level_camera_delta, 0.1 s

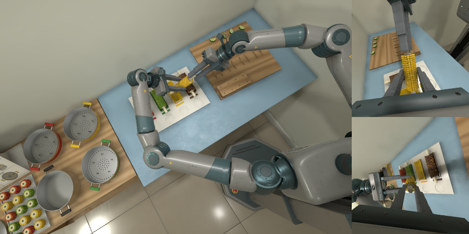R 28 849 428, -68 70 -19, 72 69 -5, 30. L -34 903 411, 68 71 19, 27 0 -96, 45. Base. Camera 1086, -7 96 26, 100 7 0

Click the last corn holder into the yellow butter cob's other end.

R504495501500500500500 L500499500500500500488 B500500500
